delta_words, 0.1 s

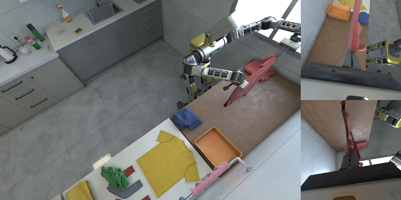R 506 901 608, 47 82 32, -58 1 82, 3. L 834 898 829, -59 71 -40, -56 0 83, 3. Base. Camera 1345, -12 86 50, 99 14 0

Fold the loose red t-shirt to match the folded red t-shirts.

R right 0 tipaway 0 open 2 L right 0 tipaway 0 close 3 B500500500
